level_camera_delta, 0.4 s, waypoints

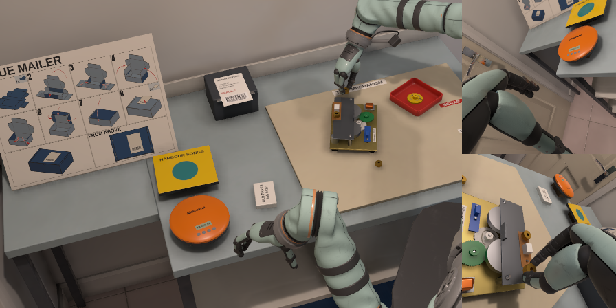R 196 1130 1312, -1 100 0, -74 -1 -67, 4, tips 13 27 104, 13 49 106, 6 37 53. L -16 1028 740, 0 100 0, 92 0 -40, 81, tips 13 10 103, 18 -89 104, 3 -89 105. Base. Camera 1222, -6 71 70, 100 8 0

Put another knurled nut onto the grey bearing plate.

R514508500500468500496t502511496i501490497m500501499 L500500500500500500500 B500500500
